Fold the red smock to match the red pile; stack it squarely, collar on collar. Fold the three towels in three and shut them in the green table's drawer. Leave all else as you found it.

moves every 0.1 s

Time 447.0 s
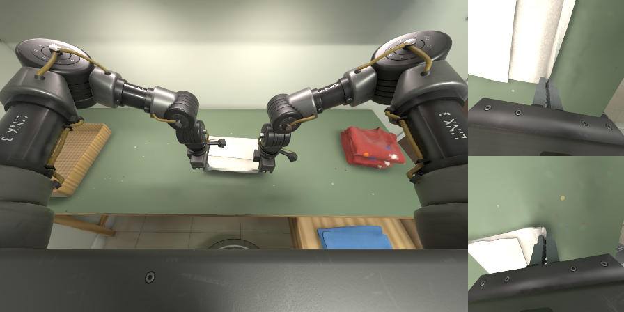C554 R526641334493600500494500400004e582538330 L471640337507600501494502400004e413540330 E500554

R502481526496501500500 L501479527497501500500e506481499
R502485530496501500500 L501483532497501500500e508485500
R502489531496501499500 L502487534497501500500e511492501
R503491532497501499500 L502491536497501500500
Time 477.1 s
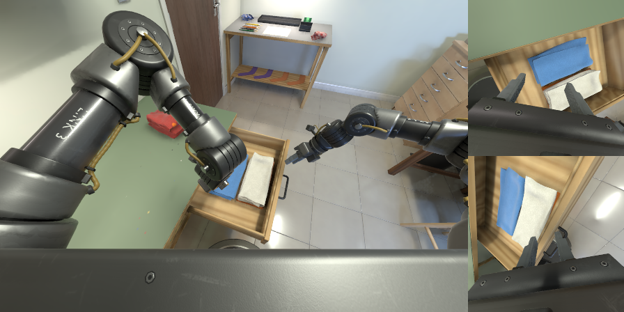C554 R561645345453588506585543531036e634563301 L482636321495592538578480559079e456532328 E500554

R514502480498516508500 L478493515505510503504
R514503480498517508500 L478492515505510503500
R513506480497516509500 L477492515506510503503
R512509480496515510500 L477492515506510504500
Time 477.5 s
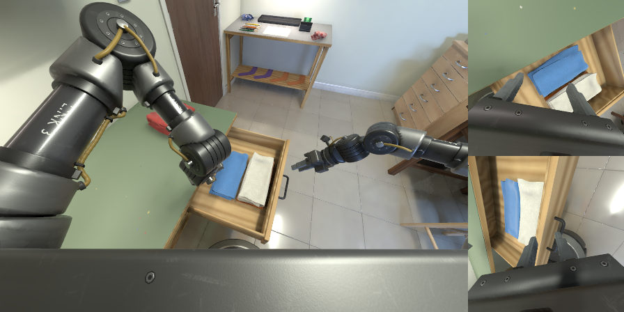C554 R567647337445582515584554511036e644566287 L474634327497589545586479547086e449530329 E500554

R510512480495513511500 L478493514506509504504
R509514481495513511500 L478493515506509503500
R508516481495513512500 L478493515506510503500
R507517482495513511500 L478492515505510503500
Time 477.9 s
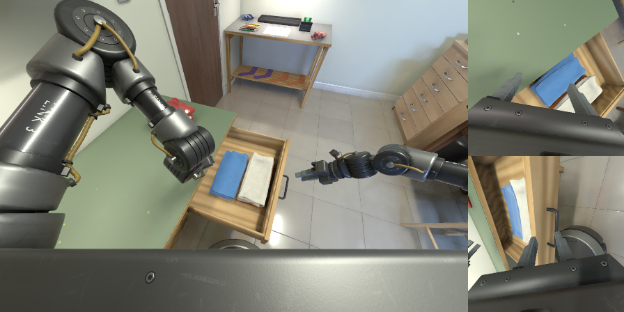C554 R570653329437575520575566492036e649569275 L465631333499585552592481533090e439529330 E500554

R506517483495513511500 L482493512504508503500
R504516486495513511500 L490496507
R501515490496510509500
R499516493
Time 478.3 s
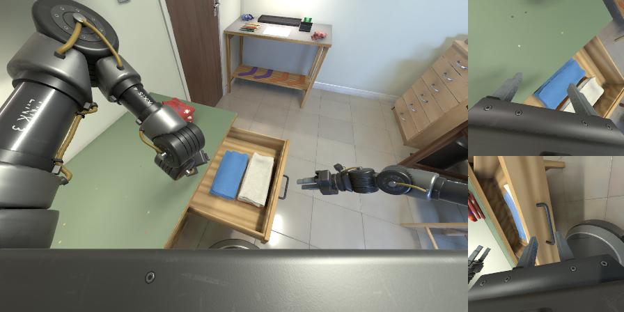C554 R571659325431568525564574477036e651573268 L462629335500584554594482528090e432529330 E500554

R495515497499502502500
R491515500
R489514503500500500500
R488514504e492510512
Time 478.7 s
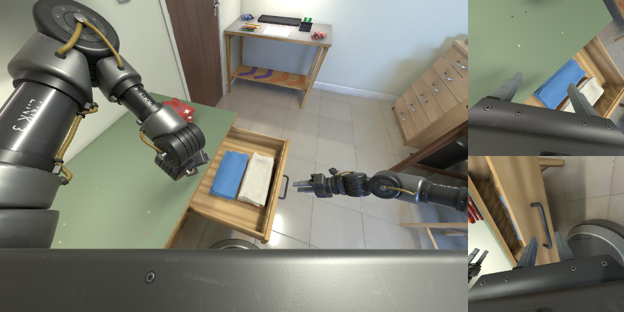C554 R568665325430567526563574477036e649577269 L462629335500584554594482528090e432529330 E500554

R491511504e493507511
R495506502
hold
hold
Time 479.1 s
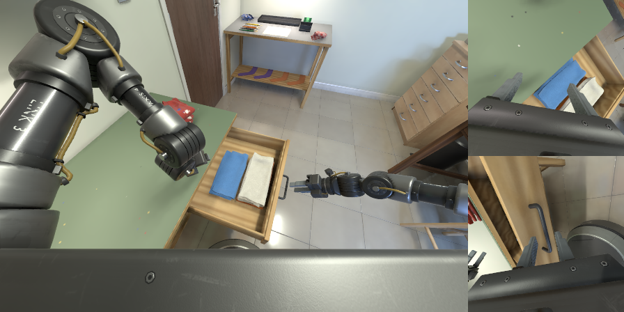C554 R566667325430567526563574477036e647579272 L462630335500584554594482528090e432529330 E500554

hold
R495504502
R490510503
R487513505
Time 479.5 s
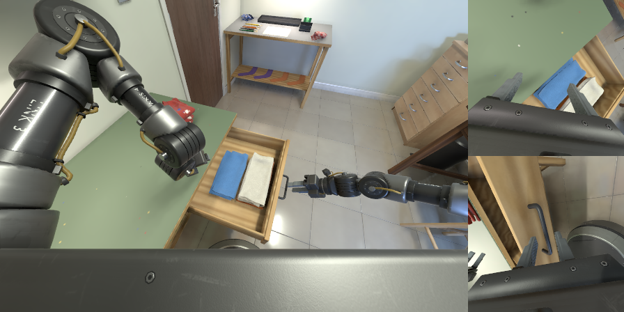C554 R564670326430567525563574477036e646581274 L462630335500584554594482528090e432529330 E500554

R487513505
R487512505
R488512504
R492508503
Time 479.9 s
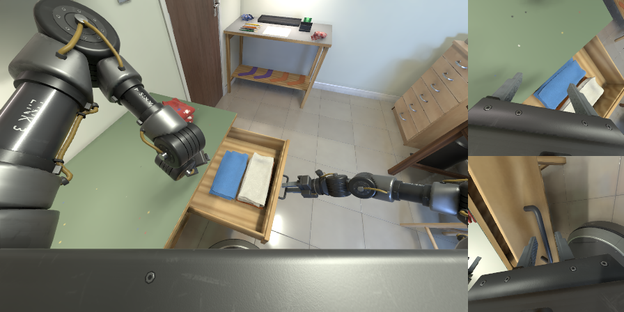C554 R559675328430567525563574477036e642586277 L462630335500584554594482528090e432529330 E500554

hold
hold
R501500499500500500465
hold
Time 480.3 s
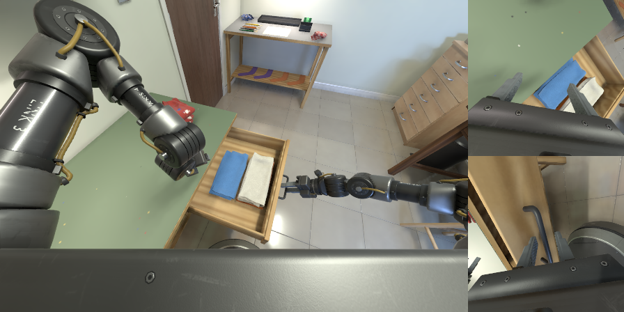C554 R559675328430567526563574477030e642587278 L462630335500584554594482528090e432529330 E500554

R500500500
hold
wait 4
R500501500
R499500501
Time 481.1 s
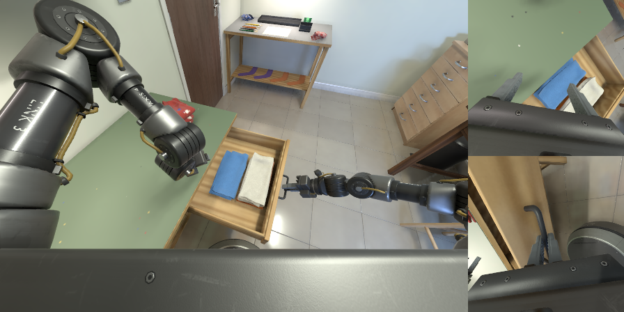C554 R558675328430567526563574477010e642587278 L462630335500584554594482528090e432529330 E500554

R497500501
R495500502
R492500503
R489500504
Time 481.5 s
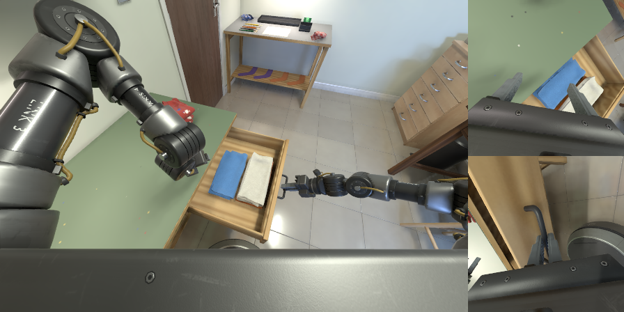C554 R557675329430567526563574477010e641587278 L462629335500584554594482528090e432529330 E500554

R487500505
R486500505
R485500505
R484500506
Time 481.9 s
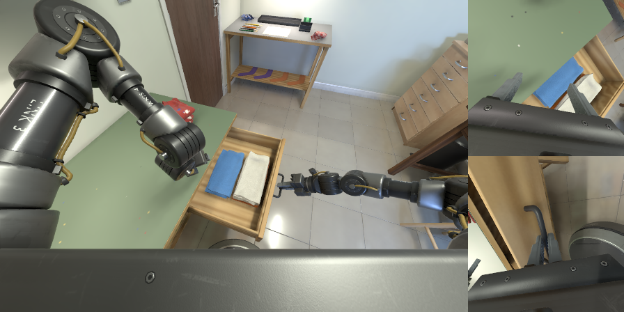C554 R552675331431567526563574477010e639588281 L462629335500584554594482528090e432529330 E500554

R482500507
R481500507
R479500508
R478500508
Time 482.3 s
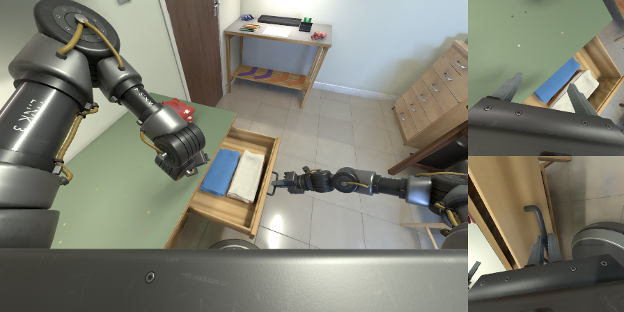C554 R545675333431567526563574477010e636591285 L462629335500584554594482528090e432529330 E500554

R477500509
R476500509
R475500509
R474500510e483506516
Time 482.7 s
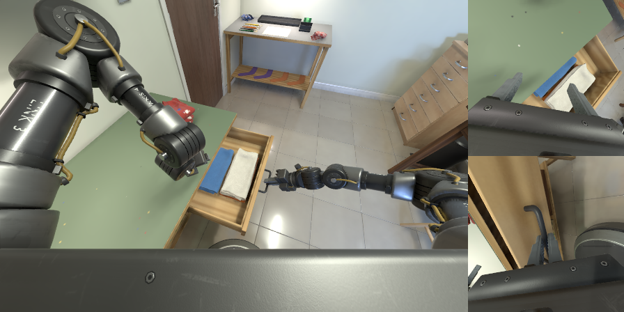C554 R537675336431567525563574477010e631594289 L462629335500584554594482528090e432529330 E500554

R473500510e482506517
R473500510
R472500510
R472500510
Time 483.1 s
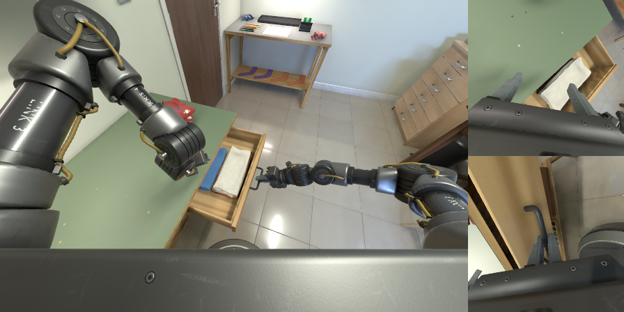C554 R527674340431567525563574477010e624596295 L462629335500584554594482528090e432529330 E500554

R471500510
R471500510
R471500511
R471500510
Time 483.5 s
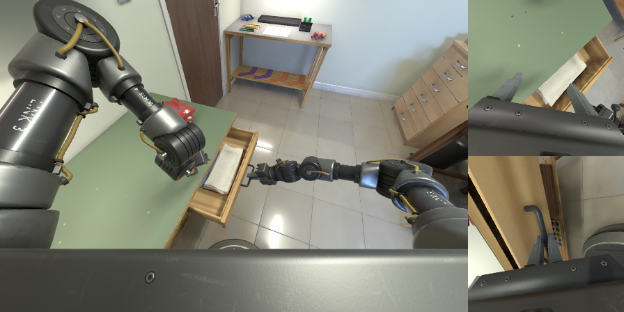C554 R516674344431567525563574477010e616599301 L462629335500584554594482528090e432529330 E500554

R472500510
R472500510
R473500510
R473500510
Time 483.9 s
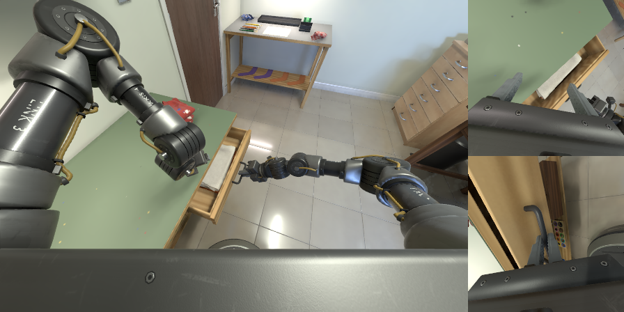C554 R506674348431567525563574477010e607601305 L462629335500584554594482528090e432529330 E500554

R474500510
R474500509e477502511
R475500509e478501510
R476500509e478502509
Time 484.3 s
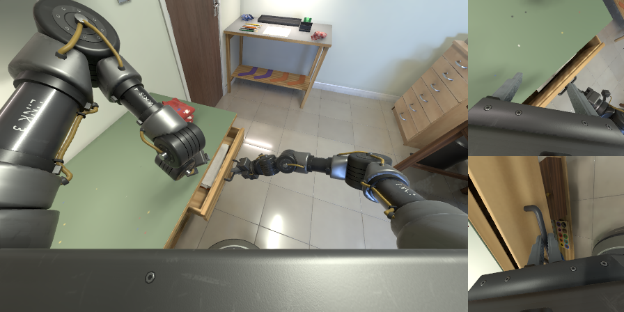C554 R496675351430567525563574477010e598602309 L462629335500584554594482528090e432529330 E500554

R477500508e479503507
R479500508e480502506
R480501507e481502506
R481501507
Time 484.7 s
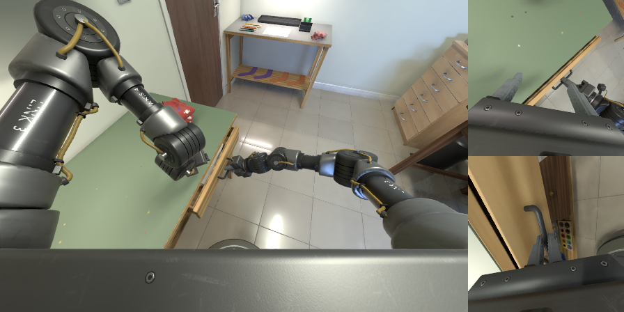C554 R488674354430567525563574477010e590602312 L462629335500584554594482528090e432529330 E500554

R482501506
R483501506
R485501505
R487501505
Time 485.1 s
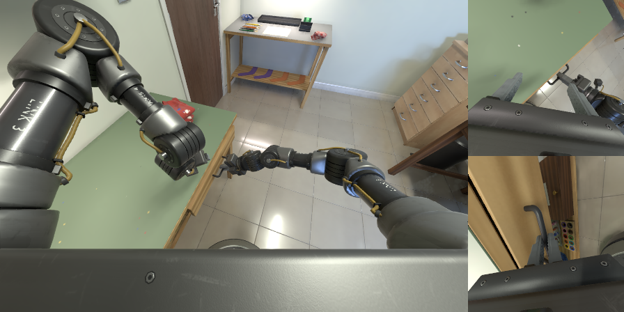C554 R482674356430567525563574477010e584603314 L462629335500584554594482528090e432529330 E500554

R489501504
R490501503
R492501503
R493501502
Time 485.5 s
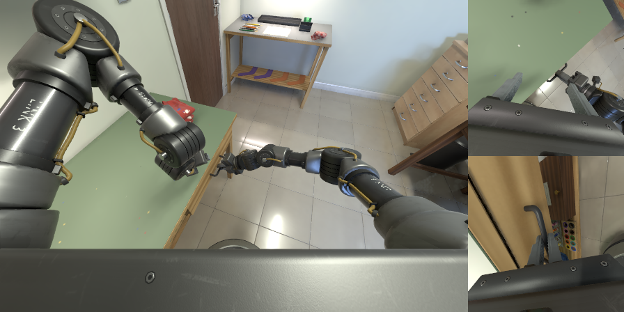C554 R479674357430567525563574477010e580603315 L462629335500584554594482528090e432529330 E500554

R495501502
R496501501
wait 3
R498501500
R497501501
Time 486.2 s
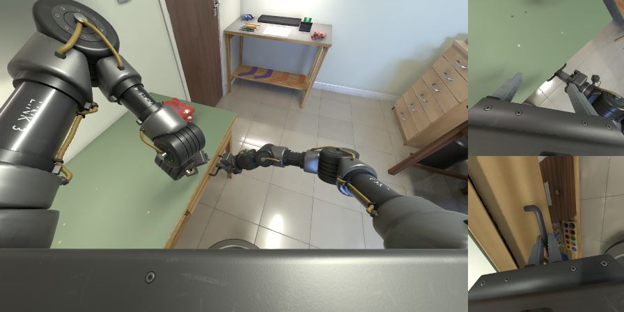C554 R478674358430567525563574477010e578603315 L462629335500584554594482528090e432529330 E500554

R496501501
R495501502
hold
hold
R497500501
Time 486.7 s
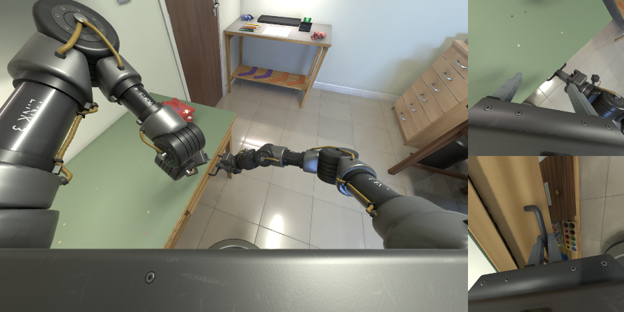C554 R478674358430567525563574477010e578603315 L462629335500584554594482528090e431529330 E500554

R500500500500501500525
hold
hold
hold
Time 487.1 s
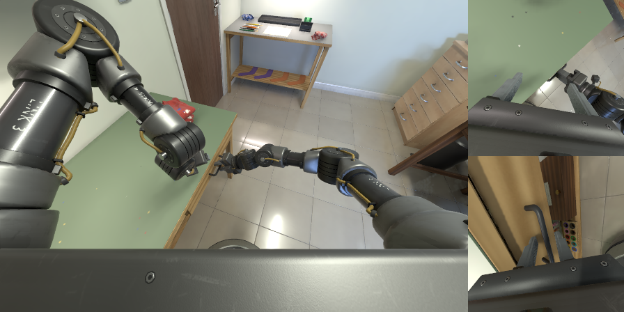C554 R478674358431567526563574477035e579603315 L462629335500584554594482528090e432529330 E500554

R502500500 L501500500
hold
hold
hold
R505495498
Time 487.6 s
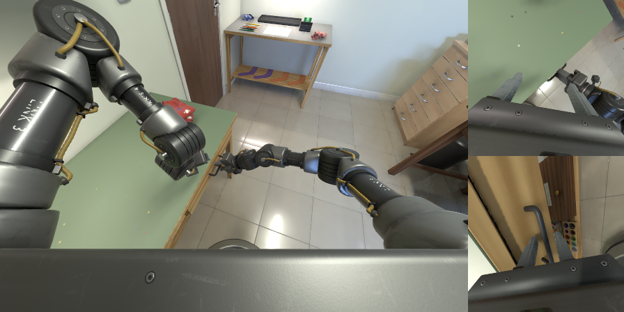C554 R478674358431567526563574477035e579603315 L462629335500584554594482528090e432529330 E500554

R510491496
R513487495
R513487494
R514485494
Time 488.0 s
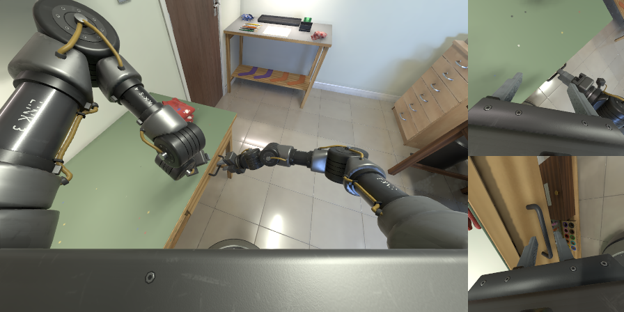C554 R482670356431567526563574477035e585601315 L462629335500584554594482528090e432529330 E500554

R515485493500499500510
R516482491500499499500
R518480489500499498516
R519478488500499497500
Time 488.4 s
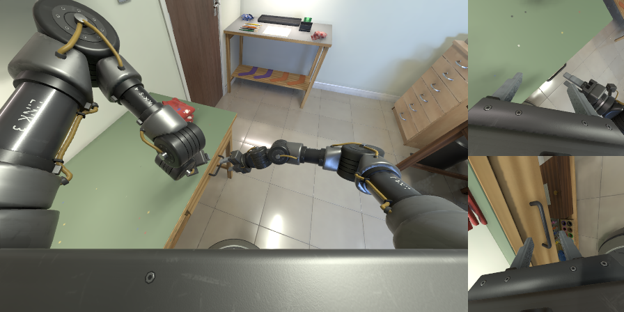C554 R489663353431568525564573477053e593597314 L462629335500584554594482528090e432529330 E500554

R520477487500498496510
R520477486500498496500
R520477486500498496509e520478502
R520477485500498496500
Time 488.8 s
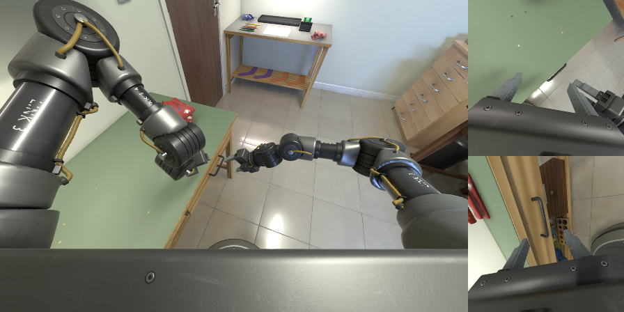C554 R497655347434571524568570479072e601590315 L462629335500584554594482528090e432529330 E500554

R520476486500498496509
R520476485500498496500
R520476486500498496509
R520476486500498496500
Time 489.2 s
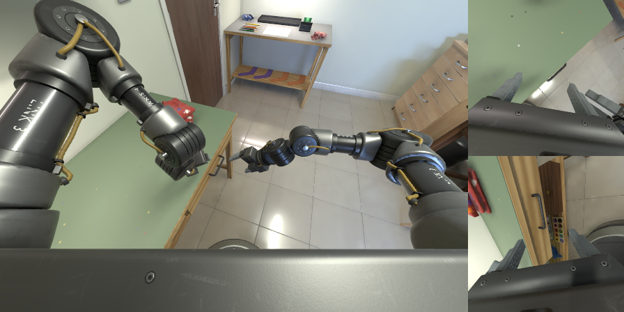C554 R505645342438575523572566481090e609582315 L462630335500584554594482528090e432529330 E500554

R519478487500498497500
R513486491500499498500
hold
hold
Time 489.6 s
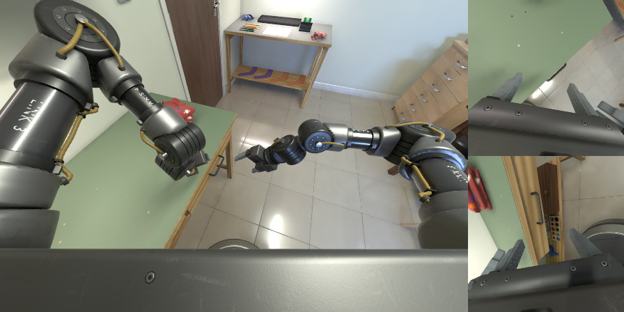C554 R510639338440576523575564482090e613577314 L462630335500584554594482528090e432529330 E500554

L499500500
hold
hold
hold
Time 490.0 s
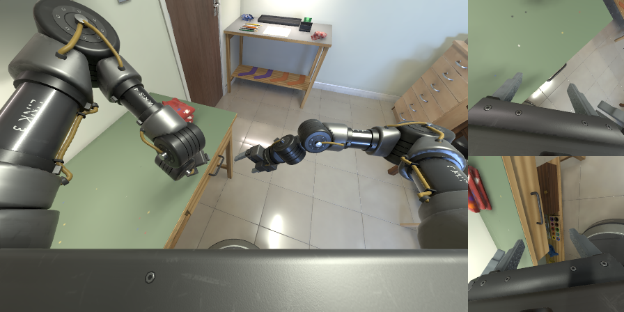C554 R510640338440577522575564482090e613577314 L462630335500584554594482528090e432529330 E500554

hold
hold
hold
hold
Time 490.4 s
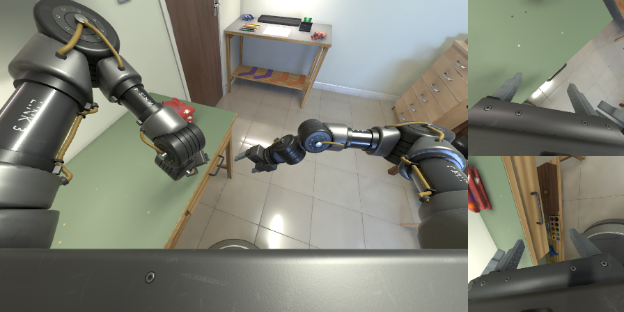C554 R510640338440577522575564482090e613577314 L462630335500584554594482528090e432529330 E500554

hold
hold
hold
hold
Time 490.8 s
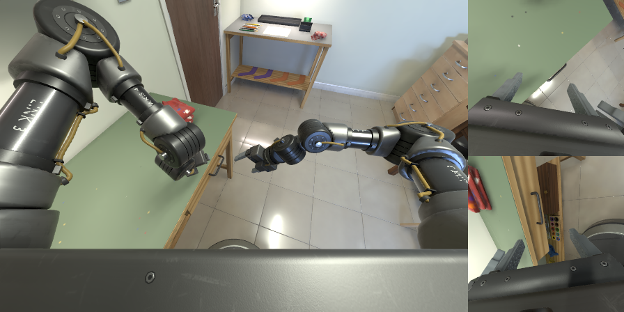C554 R510640338440577522575564482090e613577314 L462630335500584554594482528090e432529330 E500554

done
